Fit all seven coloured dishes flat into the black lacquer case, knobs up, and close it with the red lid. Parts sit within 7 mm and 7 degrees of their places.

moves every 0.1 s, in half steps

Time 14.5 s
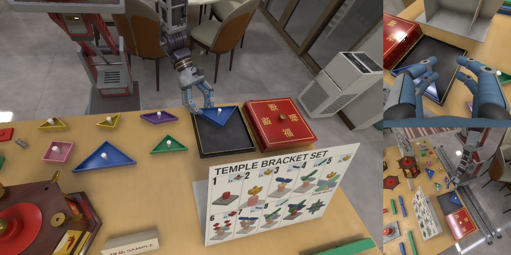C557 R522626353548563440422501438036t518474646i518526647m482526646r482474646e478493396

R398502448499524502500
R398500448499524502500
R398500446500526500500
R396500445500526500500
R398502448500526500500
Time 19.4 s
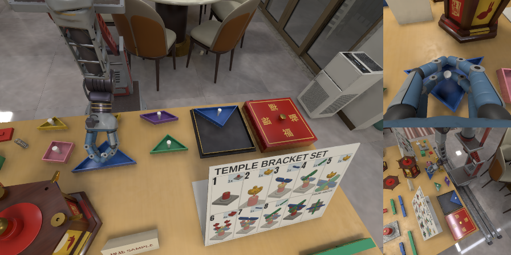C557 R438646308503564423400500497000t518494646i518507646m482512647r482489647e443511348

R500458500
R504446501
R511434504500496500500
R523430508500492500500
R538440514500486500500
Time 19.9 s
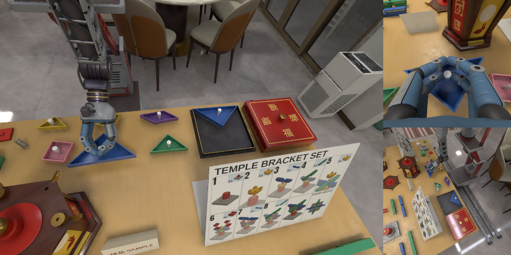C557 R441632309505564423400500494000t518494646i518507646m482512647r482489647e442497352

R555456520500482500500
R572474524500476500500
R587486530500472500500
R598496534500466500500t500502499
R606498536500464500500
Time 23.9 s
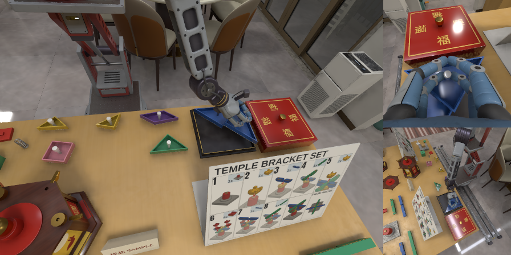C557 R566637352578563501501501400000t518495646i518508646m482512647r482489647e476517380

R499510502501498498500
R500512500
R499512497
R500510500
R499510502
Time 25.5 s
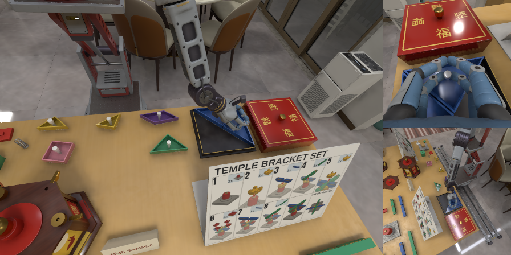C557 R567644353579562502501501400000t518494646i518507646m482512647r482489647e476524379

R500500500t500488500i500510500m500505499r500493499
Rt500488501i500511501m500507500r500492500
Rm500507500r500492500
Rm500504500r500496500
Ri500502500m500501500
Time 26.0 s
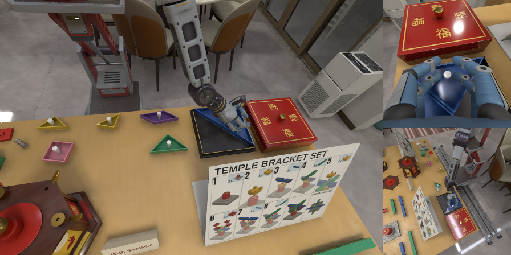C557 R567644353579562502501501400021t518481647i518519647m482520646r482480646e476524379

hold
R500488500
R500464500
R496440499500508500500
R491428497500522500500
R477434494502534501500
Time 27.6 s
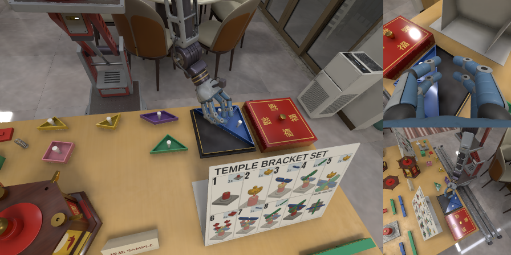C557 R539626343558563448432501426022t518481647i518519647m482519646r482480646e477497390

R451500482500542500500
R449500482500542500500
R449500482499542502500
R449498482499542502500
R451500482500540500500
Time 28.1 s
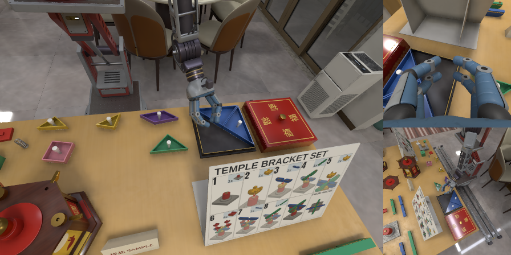C557 R526626338535563431411501455022t518481647i518519647m482519646r482480646e478496394

R449500482500540500500
R447500481499542502500
R447500483499542502500
R447500481500542500500
R445504480500542500500
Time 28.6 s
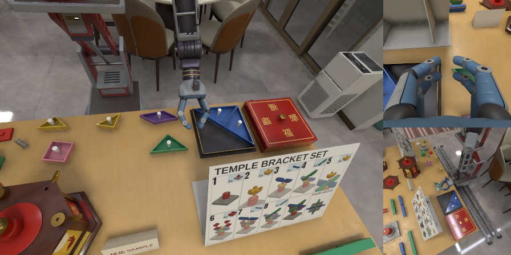C557 R513626334512563424401501485022t518481647i518519647m482519646r482480646e479496394

R444508480499542502500
R444516480499540502500
R442524479500540500500
R447532481500536500500
R457536484500530500500
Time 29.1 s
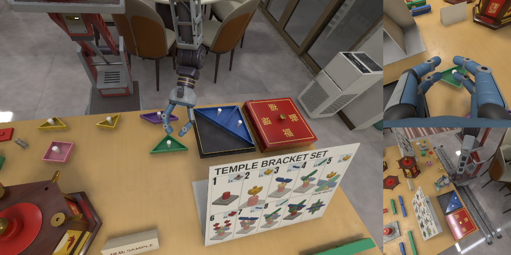C557 R497631328483563425403501523022t518481647i518519647m482519646r482480646e479502391

R470532489502520501500
R485516495500510500500
R496504499
hold
hold
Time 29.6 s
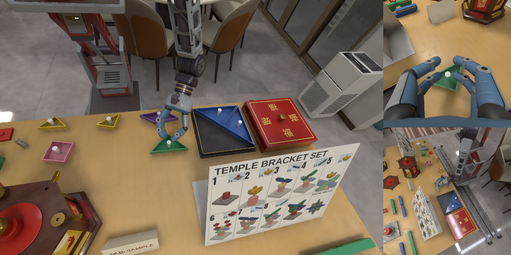C557 R493635327476563427405500532022t518481647i518519647m482519646r482480646e479506389

R499512496
R496524492
R495536490
R495536490
R498534493
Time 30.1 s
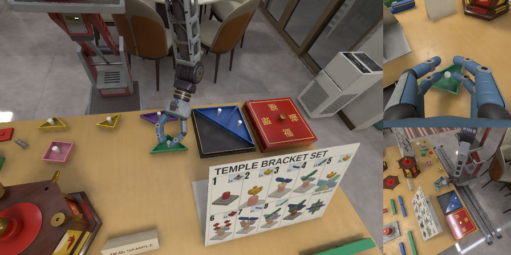C557 R492642325476563427405500532022t518481647i518519647m482519646r482480646e479512387

R498528495
R499520497
R499514497
hold
hold
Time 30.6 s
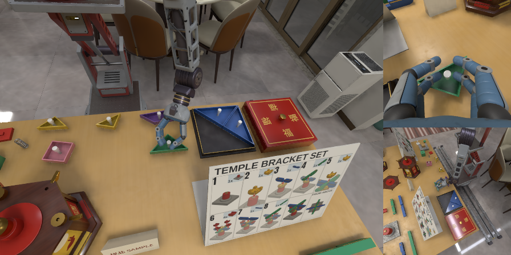C557 R492645324476563426405500532022t518481647i518519647m482519646r482480646e480516386

R500500500
Rt500505500i500496500m500497501r500502501
Rt500506500i500495500m500496501r500504501
Rt500506499i500495500m500495500r500504500
Rt500506500i500495500m500494500r500506500
Rt500506500i500495500m500494500r500506500
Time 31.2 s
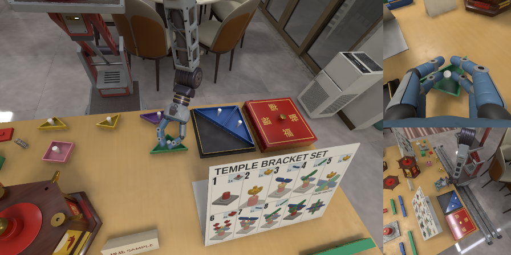C557 R492646324476563426405500532008t518489647i518513647m482514647r482485647e480516386

Rt500505500i500495500m500494500r500505500
Rt500506500i500494500m500499500r500506500
Ri500494500m500500499r500501499
Rt500501500i500497500m500496499r500503499
Rt500503498i500495497m500490497r500508497
Rr500508497
Rm500492497
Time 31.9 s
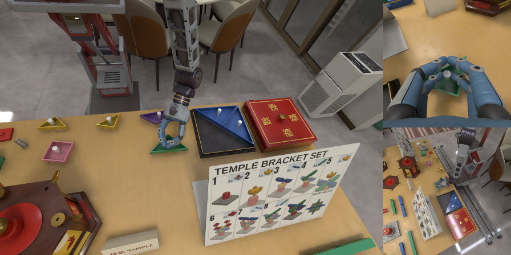C557 R492646324476563426405500532000t518495646i518508646m482511647r482488647e480516386

hold
R500498500
R500490500
R500480500
R500464500
R502452501
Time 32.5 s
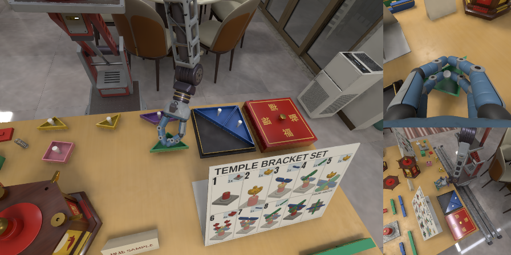C557 R492641324476563426405501532000t518495646i518508646m482511647r482488647e479513386

R508446501502494501500
R516448502500488500500
R521460501500476500500
R521476501500468500500
R521486501499462502500
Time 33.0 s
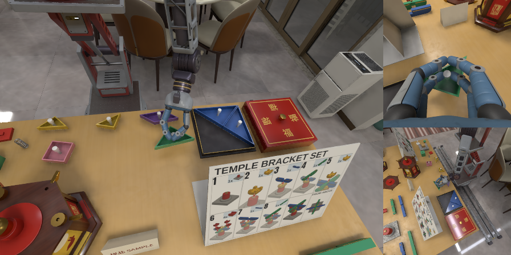C557 R496631324489564424401500514000t518495646i518508646m482511647r482488647e477502388

R523490502500460500500
R522494504500460500500
R521496501500460500500t500502498i500496498
R523498502500460500500
R521498501500460500500t500502499
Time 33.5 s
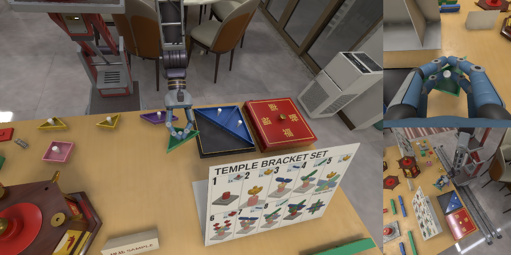C557 R502630325513563424401500483000t518495646i518507646m482511647r482488647e475498385

R521500501500460500500
R520500503500460500500i500497499
R521500501501462498500
R521498501501460498500
R521498501500460500500
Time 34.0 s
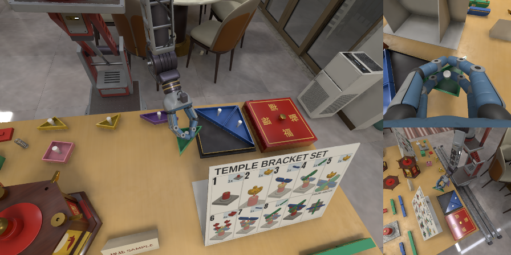C557 R509630325540563434415500448000t518495646i518508646m482511647r482488647e470497379

R521500501500460500500
R521500501500460500500
R519500501500460500500
R519498501500460500500
R519500501501460498500
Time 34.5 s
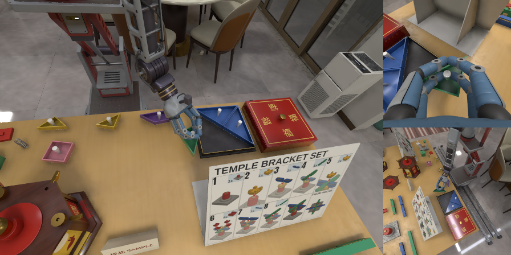C557 R515629326560563451437499422000t518495646i518508646m482511647r482488647e464497371

R519500501503460499500
R520500503500460500500
R521498501500460500500
R521500501500460500500
R520500499500460500500
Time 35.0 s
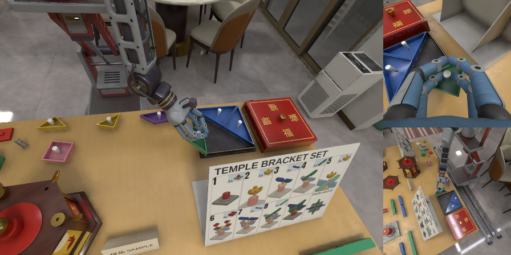C557 R520630327573563474467500406000t518495646i518508646m482511647r482488647e458498364

R521500501500460500500
R521498501500460500500
R521498501500460500500
R521500501500458500500
R521500501502458501500
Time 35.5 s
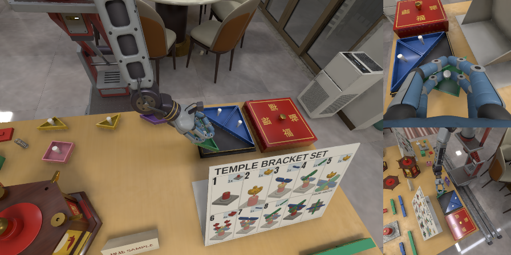C557 R526630328577563501501500400000t518495646i518508646m482511647r482488647e454503358

R523500500500460500500
R523500500500460500500
R525502503500460500500
R525502503500460500500
R525510503500462500500
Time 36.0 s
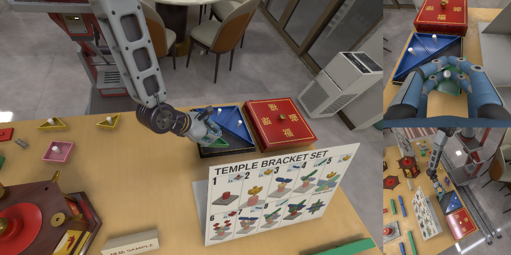C557 R532630329573563527535500406000t518495646i518508646m482511647r482488647e453511356

R521518501500466500500
R515528501500478500500
R510532502
R506524502
hold
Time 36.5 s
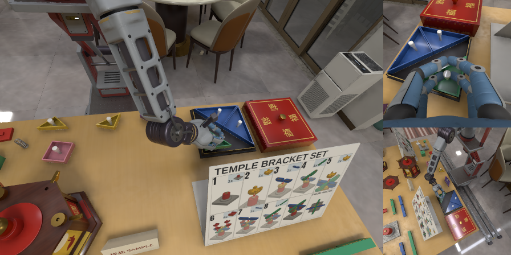C557 R535636330568564536547500412000t518495646i518508646m482511647r482488647e454523355

hold
hold
hold
R499502497502500501500t500503499i500496498
R499506497503500499500
R499510497503500499500
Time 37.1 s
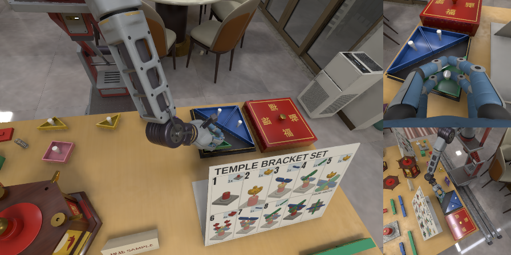C557 R535637329569563536547500411000t518495646i518508646m482511647r482488647e454525355

R500512500t500502499i500496499
R500512500
R500510500
R500510500
R500512500
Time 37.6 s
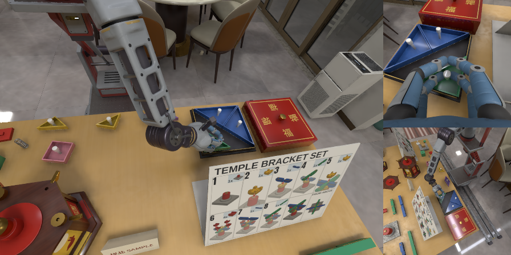C557 R535639329569563537546501411000t518495646i518508646m482511647r482488647e454528354

R500512500
R500510500
R500510500
R500512500
R500510500
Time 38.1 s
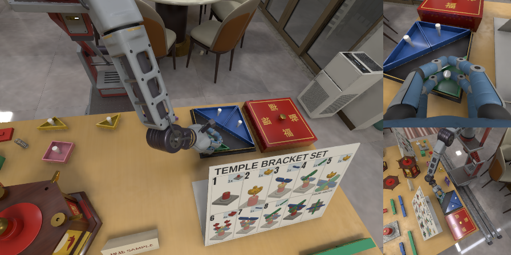C557 R535643329569563537546501411000t518495646i518508646m482511647r482488647e454531354

R500508500
R500506500
hold
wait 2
Rt500501499i500498499m500494498r500506498
Rt500494500i500504500m500500499r500500499
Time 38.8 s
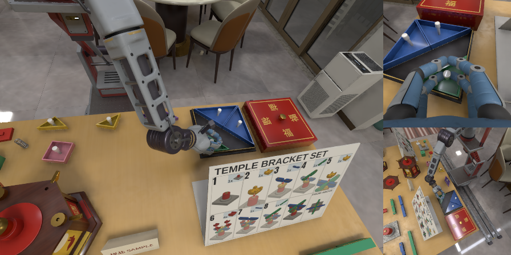C557 R535644329569563537546501411000t518494646i518508646m482511647r482488647e454532354

Rt500488500i500510500m500506499r500494499
Rt500487500i500512500m500508499r500493499
Rm500508500r500493500
Ri500504500m500505500
Rm500502500r500498500
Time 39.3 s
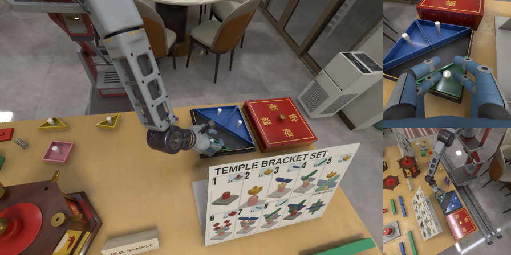C557 R535644329569563537546501411023t518480646i518519646m482520646r482480646e454532354

hold
R500488500
R500464500
R495440502500506500500
R486424510500518500500
R469430521500528500500
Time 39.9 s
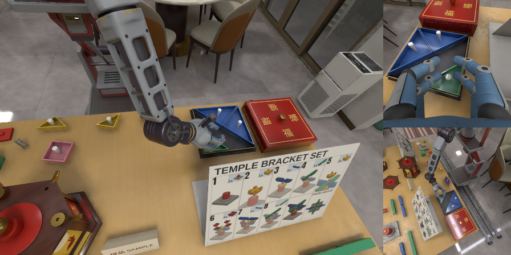C557 R534634330571563533542501409023t518480646i518519646m482520646r482480646e454519355

R450448531500534500500
R435474538500536500500
R427490542500538500500
R427500544501538503500
R429502542501540503500
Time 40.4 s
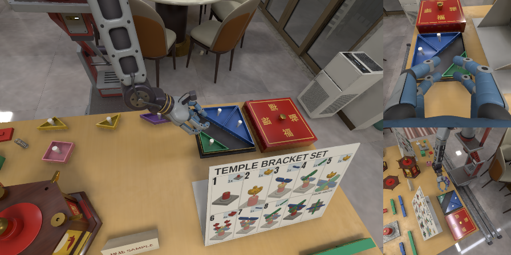C557 R518627338577563509511501401023t518480646i518519646m482520646r482480646e451498358

R433500539500540500500
R433500539500540500500
R433502539499540502500
R434500540501540503500
R433502539499540502500
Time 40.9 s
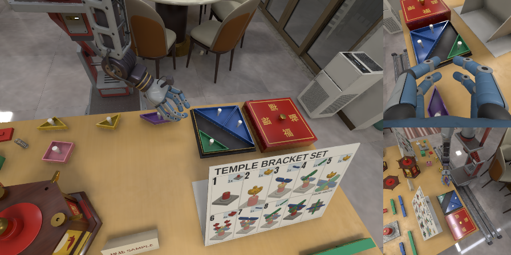C557 R501627348575564482477501403023t518480646i518519646m482520646r482480646e452492362

R430504541500540500500
R427514542500540500500
R428526540500540500500
R438536535499534502500
R452538527499524502500
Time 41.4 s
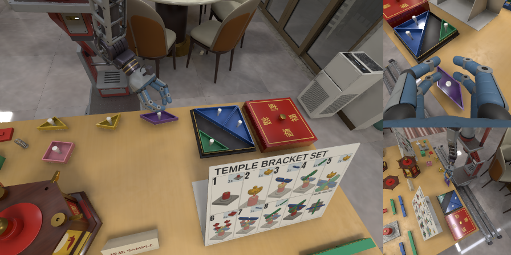C557 R483631357565564459446500416023t518480646i518519646m482520646r482480646e460499366

R470530517500514500500
R486516510500508500500
hold
hold
hold
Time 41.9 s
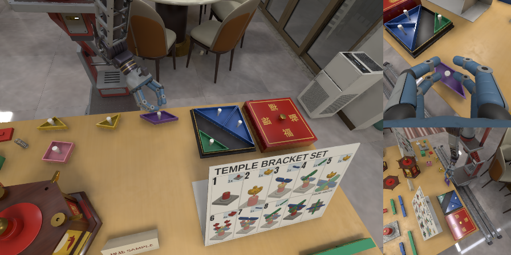C557 R479635359562564454440500420023t518480646i518519646m482520646r482480646e464505367

R506512496
R511526493
R512536490
R512536491
R506534494
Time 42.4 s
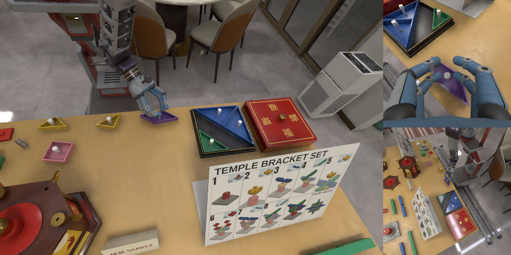C557 R482642357562564454440500420023t518480646i518519646m482520646r482480646e465510367

R505528498
R503520499
R503514499
hold
hold
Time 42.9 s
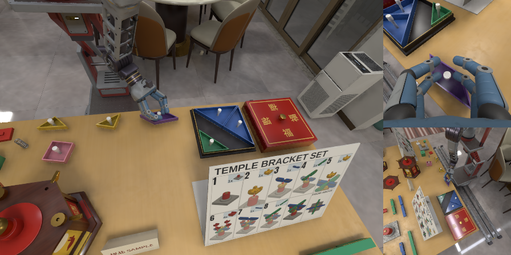C557 R482646357562564454440500420023t518480646i518519646m482520646r482480646e465515366

hold
Rt500502500i500497500m500497500r500503500
Rt500504500i500496500m500496500r500504500
Rm500496500
Rt500504500i500496500m500496500r500504500
Rt500504500i500496500m500496500r500504500
Ri500496500m500496500r500504500
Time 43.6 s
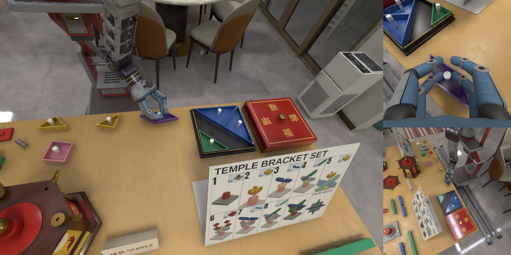C557 R482646357562564454440500420011t518486646i518513646m482514646r482486646e465515366

Rt500504500i500496500m500496500r500504500
Rt500504500i500496500m500500501r500499500
Ri500496501m500501500r500499500
Rt500504501i500496501
Ri500495500m500500499
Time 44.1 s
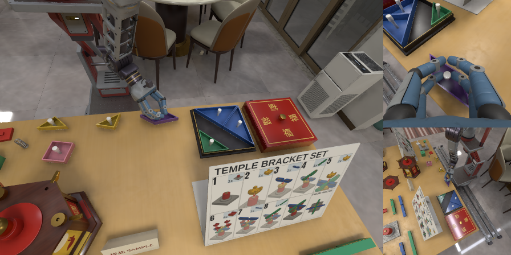C557 R482646357562564454440500420000t518492647i518508647m482514647r482486647e465515366

Rt500504501
Rt500503499i500494498m500494499r500505499
Rt500505497i500491496m500491497r500509497
Rt500503498i500493497m500493498r500507498
Rt500504498i500493497m500493498
Rm500494498
Rr500506498
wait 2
R500490500t500503498i500494497
R499480502
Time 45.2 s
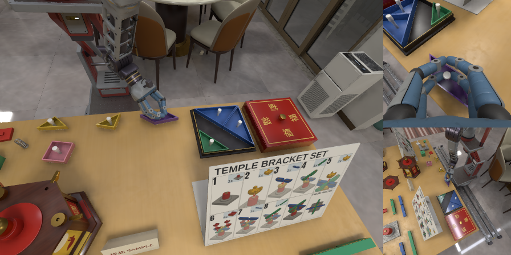C557 R482645357562564454440500420000t518493647i518505647m482512646r482487646e465515366

R499464502
R500452500i500495498
R508438496
R518432492t500503499
R534438489
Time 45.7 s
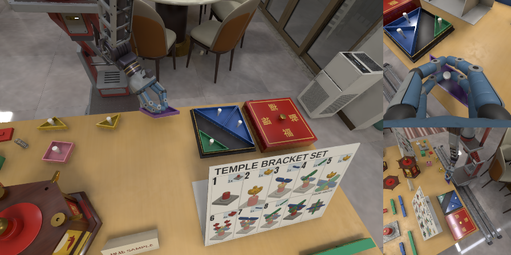C557 R484633356562564454440500420000t518493646i518505647m482512646r482487646e464501369

R547452483500502500500
R563470478500504500500i500496498
R576482472500504500500
R592492470500504500500
R600498464500504500500
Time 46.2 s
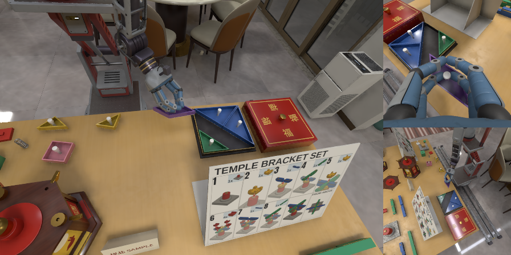C557 R500625350560564453438500421000t518493646i518505646m482512646r482487646e466490378

R605500462500506500500
R605498462500506500500
R607498464500506500500
R607498462500506500500t500502498
R607500462500506500500
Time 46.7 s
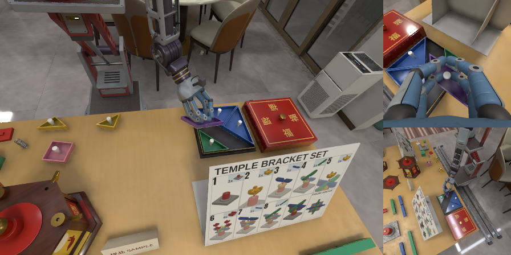C557 R527625341558564450434500424000t518493646i518505646m482512646r482487646e472493384

R605498464
R598498465500504500500
R591498467500504500500t500503499
R579504471500504500500
R566514477
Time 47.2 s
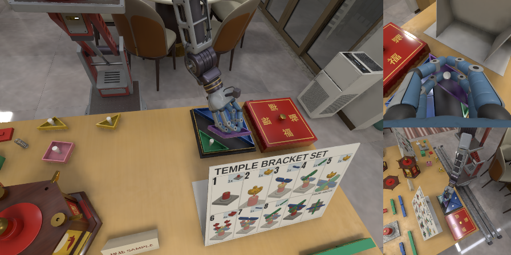C557 R551626332556564448432500427000t518492646i518505646m482512646r482487646e477502387

R549528484500502500500
R536540488
R520544492
R508542496
R503524499
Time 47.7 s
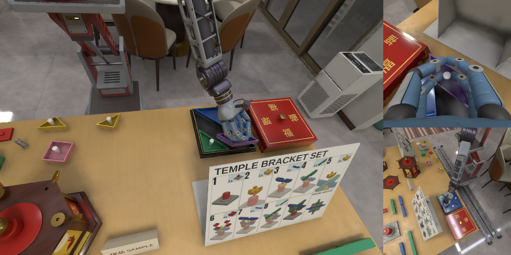C557 R559635329555565447431500428000t518492646i518505646m482512646r482487646e480514387

R500510500
Rt500502499i500497498
hold
hold
hold
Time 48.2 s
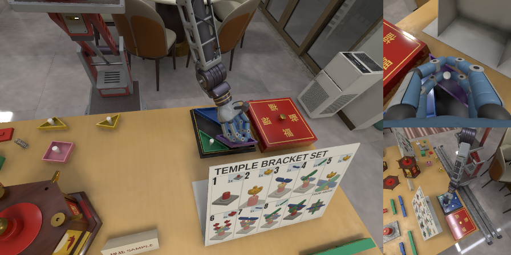C557 R559636329555564447431500428000t518492646i518505646m482512646r482487646e480515387

hold
R500502500499500502500
R502506501499502504500
R501510503
R499510502
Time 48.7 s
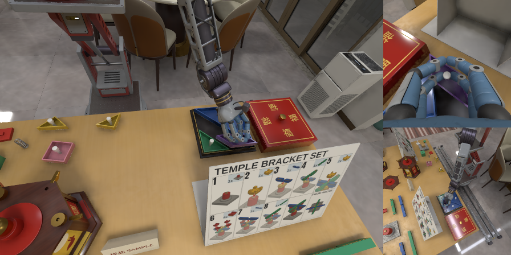C557 R559637329554565447430499428000t518492646i518505646m482512646r482487646e480517388

R498512499
R500512500
R500512500
R500510500
R500510500
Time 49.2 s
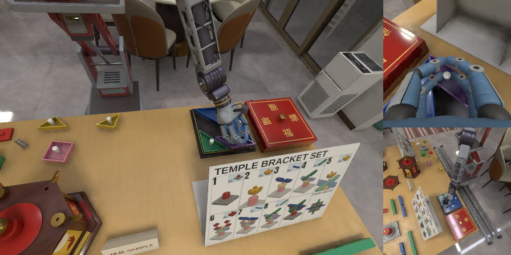C557 R559640329554565446430499428000t518492646i518505646m482512646r482487646e481519387

R500510500
R500512500
R500512500
R500510500
R500508500
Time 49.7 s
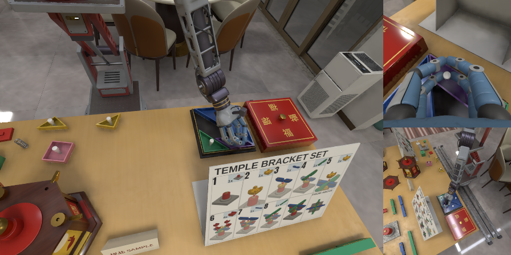C557 R559643329554565446430499428000t518492646i518505646m482512646r482487646e481522387

R500506500
hold
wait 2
Rt500498500i500501500m500497499r500503499
Rt500491501i500510501m500503500r500497500
Rt500487501i500515501m500507500r500493500
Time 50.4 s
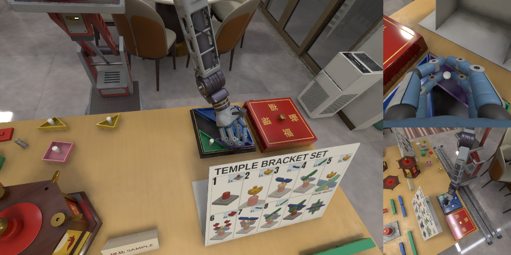C557 R559644329554565446430499428002t518489646i518507646m482512647r482487647e481523387

Ri500514501m500508500r500493500
Rt500495500i500508500m500506500r500495500
Ri500503500m500503500r500498500
hold
R500496500t500501500
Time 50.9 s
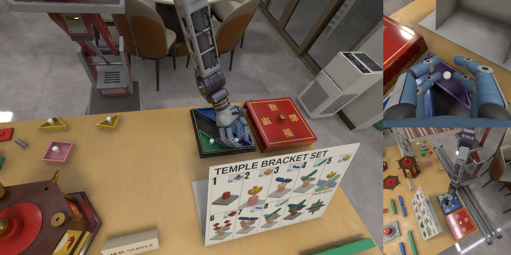C557 R559644329554565446430499428025t518479647i518520647m482520647r482480647e481523387

R500476500
R497452501i500499500
R489432500500502500500
R475428497501506503500
R451438495502508501500
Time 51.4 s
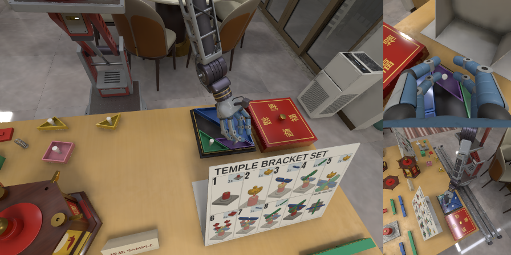C557 R556630329552565445429499430023t518480647i518520647m482520647r482480647e480511388

R428460493500510500500
R405484491500512500500
R396496492500512500500
R389500489500512500500
R387500489500514500500
